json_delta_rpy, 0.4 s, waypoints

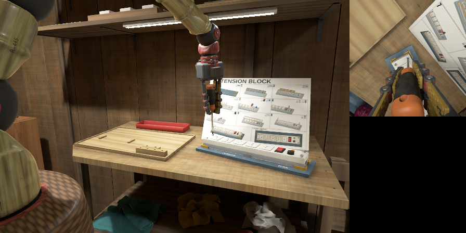R 733 -49 958, 9 -2 -100, 92 -39 9, 27. Base. Camera -48 -530 1130, 74 64 -21, 65 -76 -2

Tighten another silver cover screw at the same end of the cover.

{"arm": {"position": {"x": -0.7, "y": 1.9, "z": 1.8}, "rotation": {"roll": 3.5, "pitch": 0.6, "yaw": -40.7}, "grip": 0.00}, "base": {"forward": 0.0, "left": -0.1, "turn_left": 0.0}}
